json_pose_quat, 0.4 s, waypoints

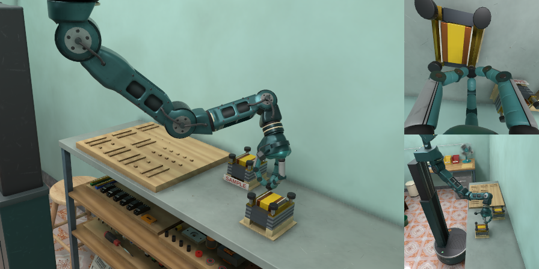R 538 -284 112, 2 0 -100, 24 97 1, 17, tips 0 -16 152, 15 9 153, -14 8 153. Base. Camera -315 -943 665, 61 71 -36, 77 -64 5
{"arm": {"position": [0.538, -0.284, 0.112], "rotation": [0.009, 0.119, 0.993, 0.003], "gripper": 0.017, "thumb": [0.000, -0.016, 0.152], "index": [0.015, 0.009, 0.153], "middle": [-0.014, 0.008, 0.153]}, "base": [0.000, 0.000, 0.000]}

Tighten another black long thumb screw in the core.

{"arm": {"position": [0.537, -0.284, 0.116], "rotation": [-0.001, 0.344, 0.939, 0.002], "gripper": 0.014, "thumb": [0.000, -0.016, 0.153], "index": [0.013, 0.008, 0.153], "middle": [-0.013, 0.008, 0.152]}}
